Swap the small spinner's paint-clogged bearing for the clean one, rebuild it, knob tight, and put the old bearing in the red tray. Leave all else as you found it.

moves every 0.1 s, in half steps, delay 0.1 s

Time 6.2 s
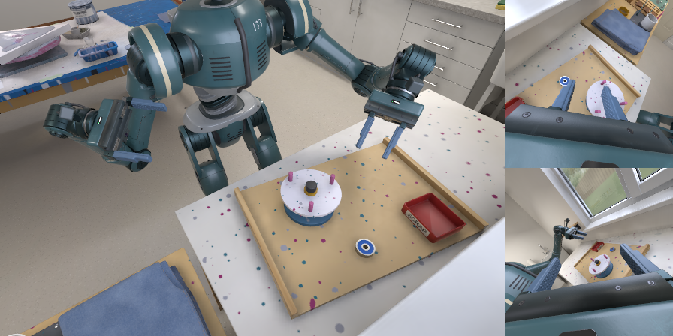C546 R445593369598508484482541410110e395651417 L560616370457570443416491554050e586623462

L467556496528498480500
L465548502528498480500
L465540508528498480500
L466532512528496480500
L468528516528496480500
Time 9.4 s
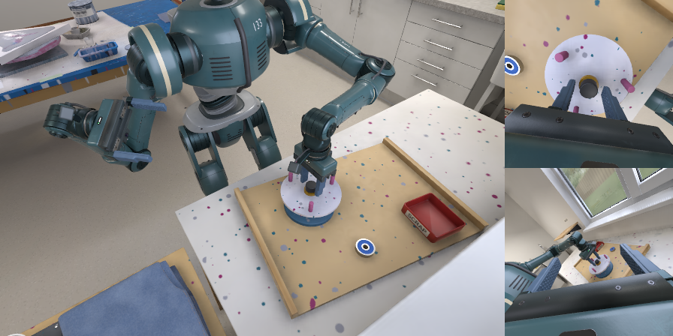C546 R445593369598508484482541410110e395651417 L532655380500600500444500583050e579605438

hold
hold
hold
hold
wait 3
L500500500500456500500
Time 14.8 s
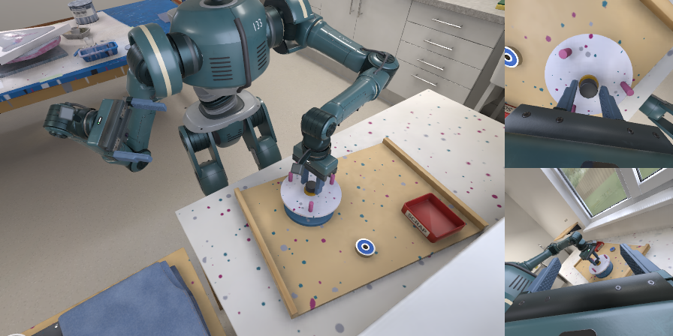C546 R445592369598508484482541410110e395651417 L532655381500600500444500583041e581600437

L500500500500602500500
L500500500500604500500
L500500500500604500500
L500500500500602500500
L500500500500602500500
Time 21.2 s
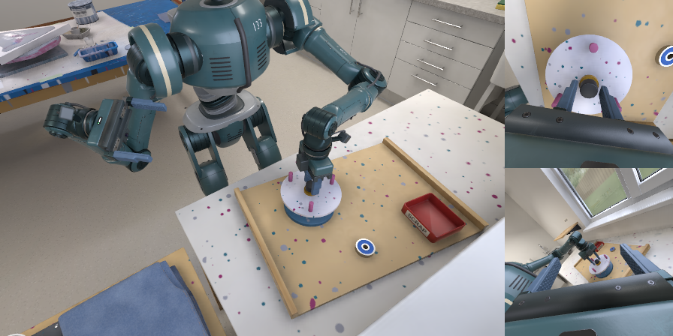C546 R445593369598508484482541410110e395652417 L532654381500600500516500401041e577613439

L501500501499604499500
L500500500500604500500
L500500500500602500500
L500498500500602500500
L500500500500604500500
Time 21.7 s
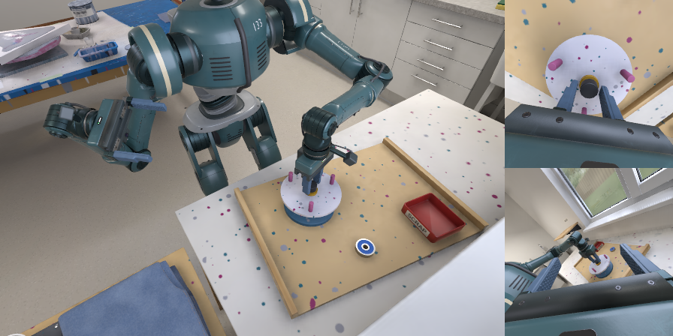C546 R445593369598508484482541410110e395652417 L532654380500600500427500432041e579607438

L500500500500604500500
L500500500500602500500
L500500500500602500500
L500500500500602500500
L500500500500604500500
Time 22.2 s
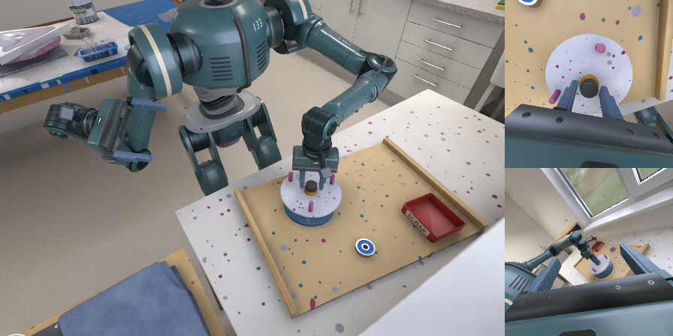C546 R445592369598508484482541410110e395652417 L532654381500600500403500523041e580603438

L500500500500604500500
L501500501500602500500
L501500499500602500500
L500500500500604500500
L500500500500604500500
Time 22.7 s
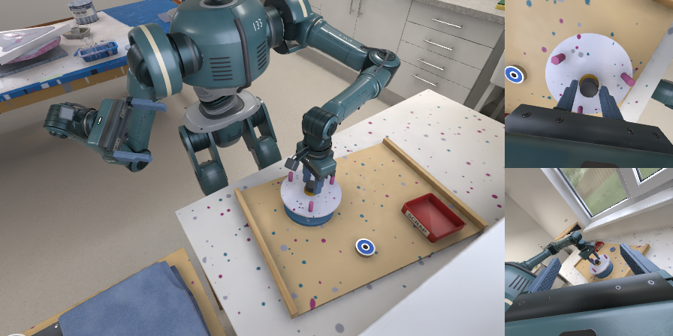C546 R445592369598508484482541410110e395652417 L532654381500600500465500594041e581599437

L500498500500602500500
L500500500500602500500
L500500500500604500500
L500500500500604500500
L500500500500602500500
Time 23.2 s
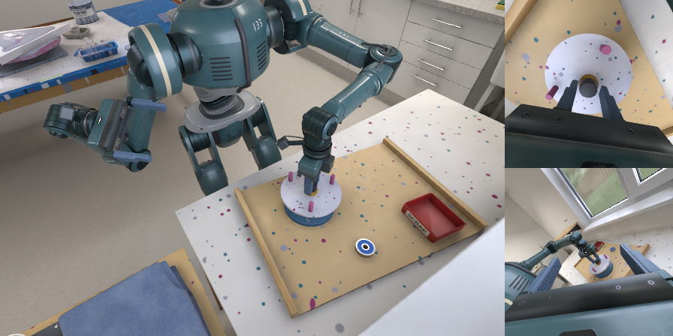C546 R445592369598508484482541410110e395652417 L532654381500600500550500586041e582595437

L500500500500602500500
L500500500500602500500
L500500500500604500500
L500500500500596500500
L500500500500560500500
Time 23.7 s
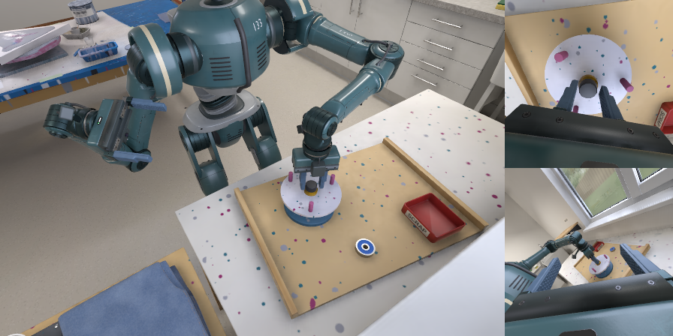C546 R445592369598508484482541410110e395652417 L532654381500600500600500496041e582593436

hold
hold
hold
L500500500500500500479
hold
hold
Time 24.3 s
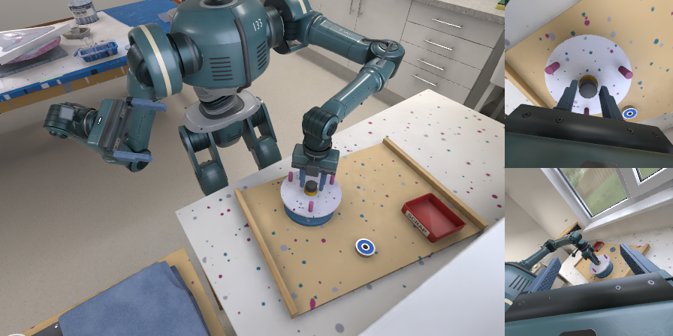C546 R445592369598508484482541410110e395652417 L532654381500600500595500470040e582592436

hold
hold
hold
L501500499500476500500
L501500499500434500500
L501500499500406500500
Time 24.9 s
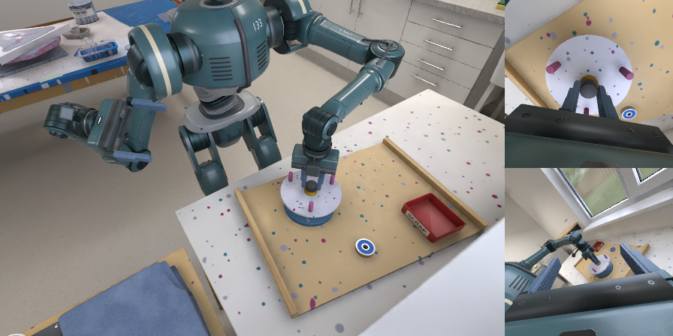C546 R445592369598508484482541410110e395651417 L532654381500600500597500477031e582593436

L503500500500398500500
L503500500500396500500
L503500500500394500500
L503500500500394500500
L503500500500396500500
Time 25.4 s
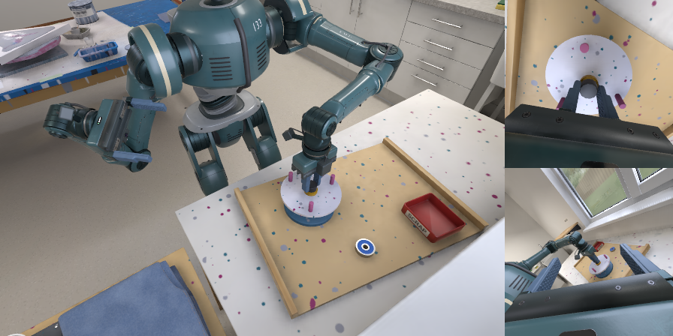C546 R445593369598508484482541410110e395652417 L532654381500600500576500565031e582595437

L503500500500396500500
L503500500500396500500
L503500500500396500500
L504500501500394500500
L504500501500394500500
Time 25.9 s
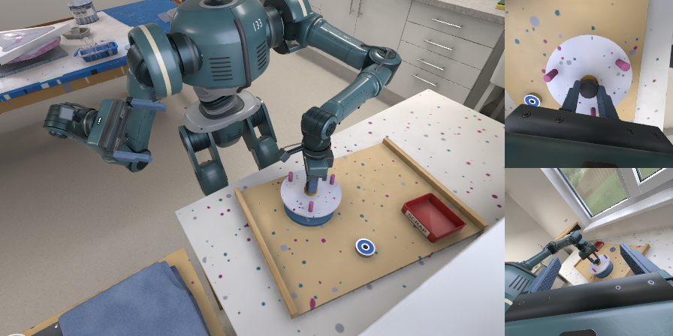C546 R445593369598508484482541410110e395652417 L532654380500600500489500599031e581598437

L504500501500396500500
L503500503500396500500
L503500503500394500500
L503500503500396500500
L503500503500396500500
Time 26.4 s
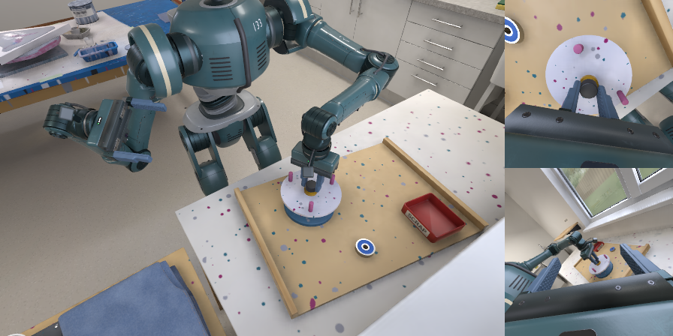C546 R445593369598508484482541410110e395651417 L532654380500600500411500546031e581601437

L503500503501396501500
L503500503501396501500
L501498504501394501500
L500498503501394501500
L500498503501396501500
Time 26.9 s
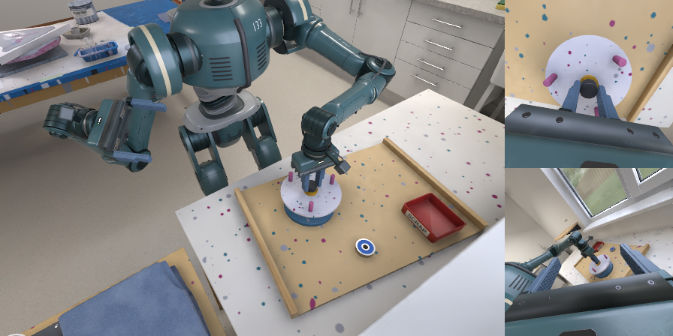C546 R445593368598508484482541410110e395652417 L532654380500600500413500452031e580605438

L500498503500396500500
L500498503500396500500
L500498503500396503500
L499498501499396501500e490528504
L499498501500396500500
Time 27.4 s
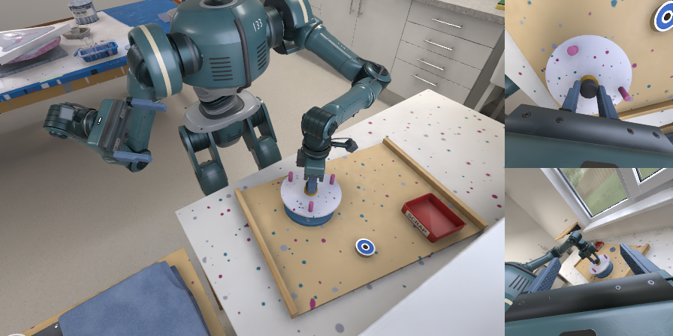C546 R445593369598508484482541410110e395651417 L532654380500600500492500400031e578610439

L500498500500420500500
L500498500500462500500
L500498500500490500500
hold
hold
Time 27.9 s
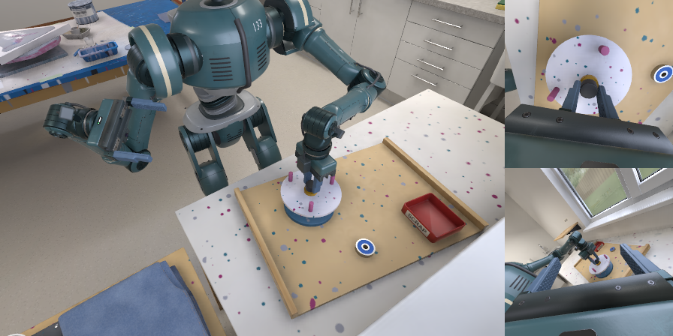C546 R445592369598508484482541410110e395652417 L532654381500600500547500411031e576614439

L500498500500500500510
hold
hold
hold
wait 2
L500502500500524500500
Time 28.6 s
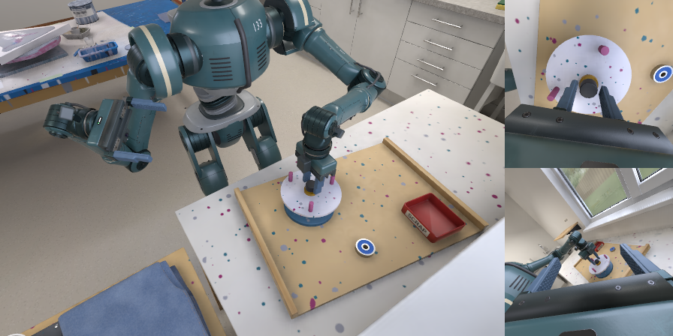C546 R445593369598508484482541410110e395652417 L532654381500600500547500412041e576614439

L500502500500566500500
L501500501500594500500
L501498501500602500500
L500500500500602500500
L500500500500602500500
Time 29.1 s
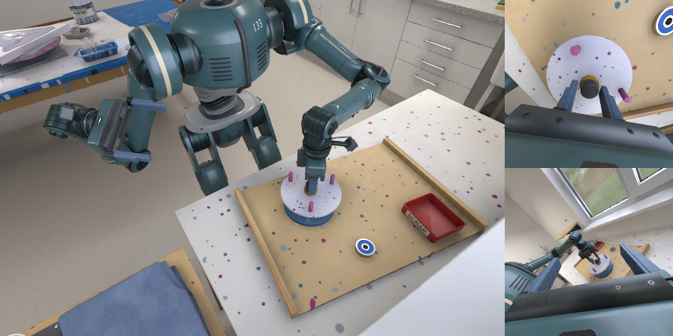C546 R445593369598508484482541410110e395652417 L532654381500600500477500403041e578611439

L500500500500602500500
L500500500500604500500
L500500500500604500500
L500498500499602501500
L500500500500602500500
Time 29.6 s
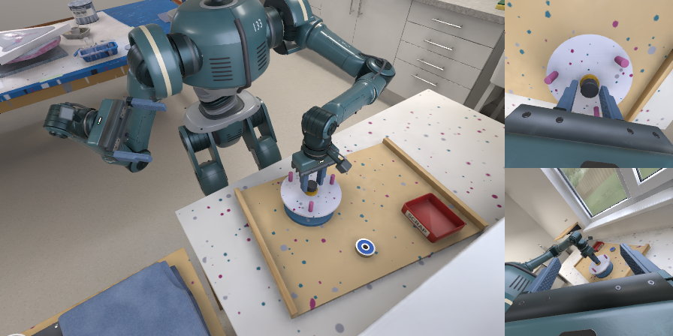C546 R445593369598508484482541410110e395652417 L532654381500600500406500465041e580605438

L500500500500602500500
L500500500500604500500
L501500499500604500500
L500500500500602500500
L500500500500602500500
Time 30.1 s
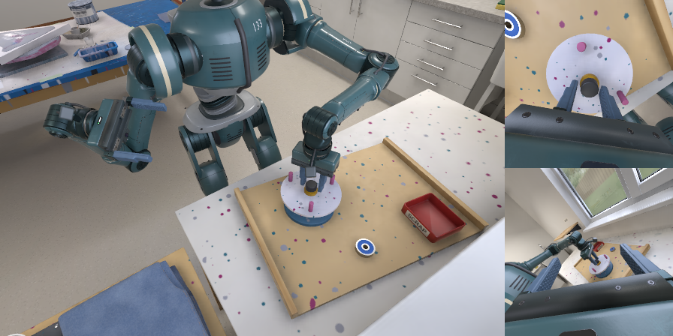C546 R445592369598508484482541410110e395652417 L532654381500600500414500551041e581601437

L500500500500604500500
L500500500500604500500
L500500500500602500500
L500500500500602500500
L500500500500602500500
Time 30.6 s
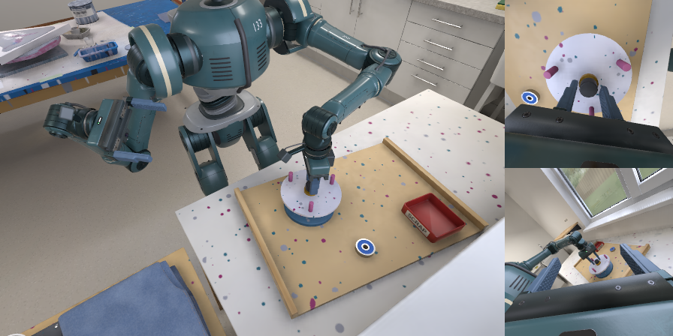C546 R445592369598508484482541410110e395652417 L532654381500600500504500600041e581597437

L500500500500604500500
L500500500500604500500
L500500500500602500500
L500500500500602500500
L500500500500604500500
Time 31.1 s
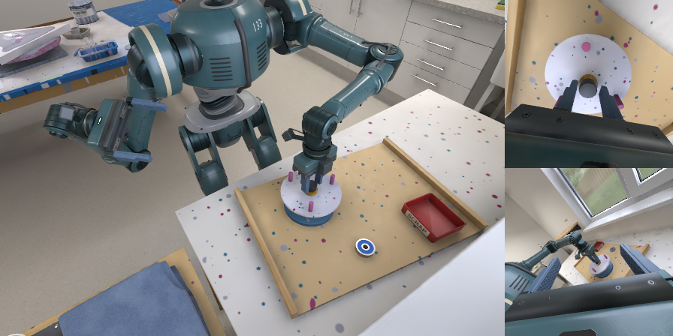C546 R445592369598508484482541410110e395652417 L532654381500600500585500553041e582595437

L500500500500604500500
L500500500500602500500
L500500500500578500500
L500500500500538500500
hold
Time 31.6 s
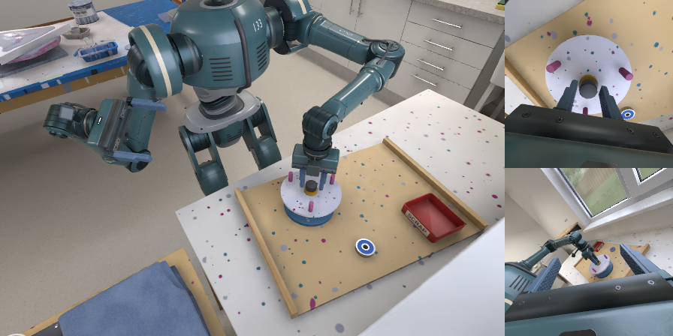C546 R445592369598508484482541410110e395652417 L532654381500600500596500472041e582592436

hold
L500498500500500500479
hold
hold
hold
L503500500500492500500
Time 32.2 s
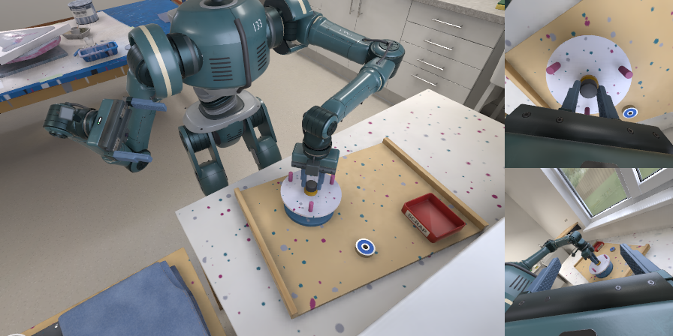C546 R445593369598508484482541410110e395652417 L532654381500600500595500470031e582592436

L503500500500456500500
L503500500500416500500
L503500500500398500500
L503500500500396500500
L503500500500396500500
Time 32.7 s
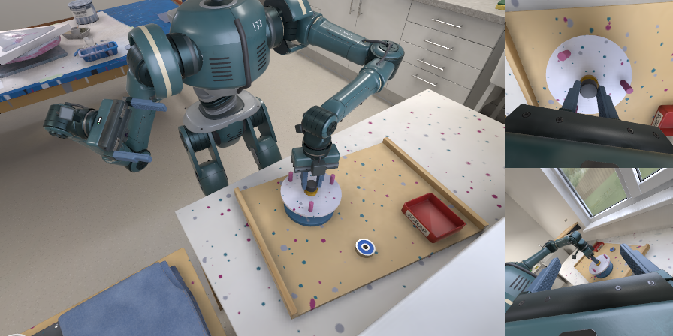C546 R445593369598508484482541410110e395652417 L532654381500600500598500521031e582593436

L503500500500396500500
L503500500500394500500
L504500501500394500500
L504500501500396500500
L504500501501396501500
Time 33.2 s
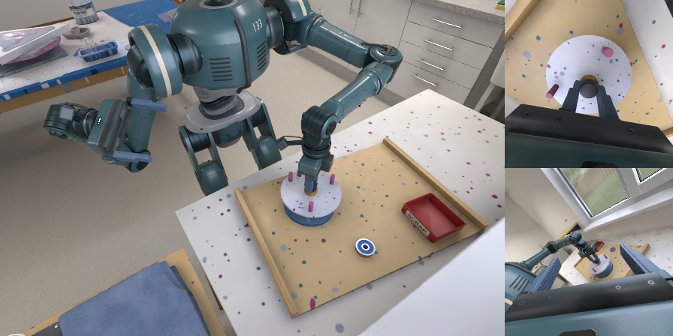C546 R445593369598508484482541410110e395652417 L532654381500600500537500593031e581596437

L504500501501394501500
L504500501500394500500
L506500503501394499500
L506500503501396499500
L504500504501396499500
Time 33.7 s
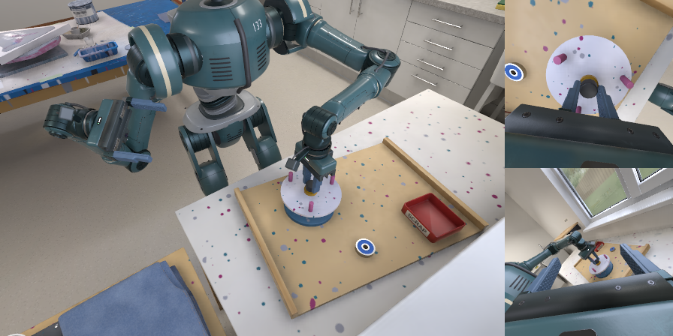C546 R445593369598508484482541410110e395652417 L532654380499600500443500582031e581599437

L504500504501394499500
L504500504501394501500
L504500504501396501500
L501500504503396500500
L501500504503396500500
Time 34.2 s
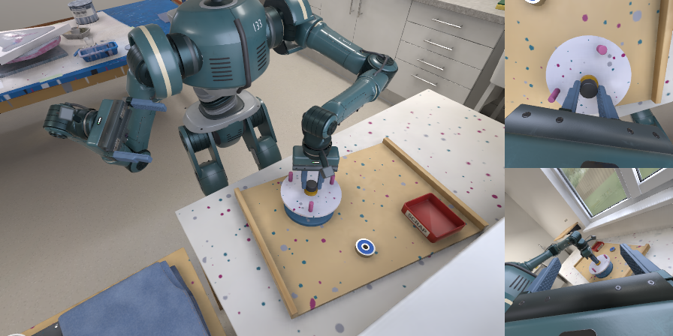C546 R445593368598508484482541410110e395652417 L532654380500600499400500499031e580603438

L501500504501396501500
L501500504501394501500
L501500504501394501500
L500500503501396501500
L500498503501396501500
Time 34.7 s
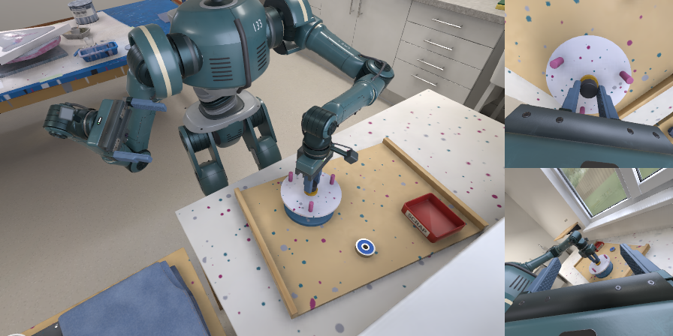C546 R445593368598508484482541410110e395652417 L532654380500600500446500416031e579607438

L500498503500396500500
L500496503500396500500
L499496501500404500500e489524503
L500498500501440501500
L500500500
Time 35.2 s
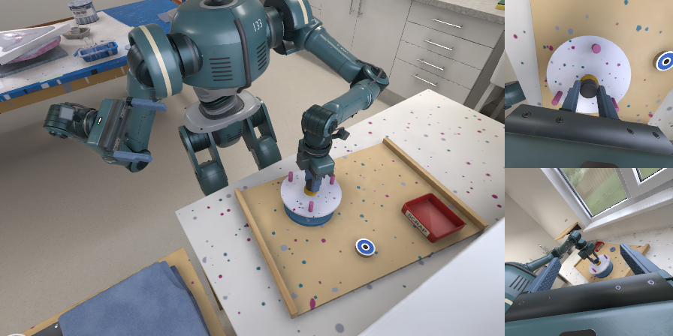C546 R445592369598508484482541410110e395652417 L532653381500600500538500408031e577612439

L500500500500498500500
hold
hold
L500490500
L501478501500502500500
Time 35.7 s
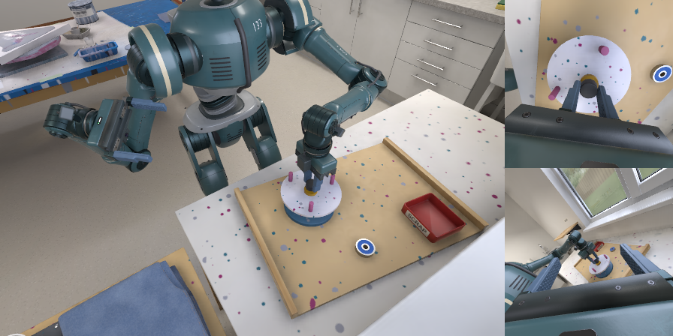C546 R445593369598508484482541410110e395652417 L532653381500600500546500411031e577613439

L507460507500510500500
L514450514500518500500e527452504
L524464524500528500500e540444516
L533484532500532500500e541456529
L537496536500534500500
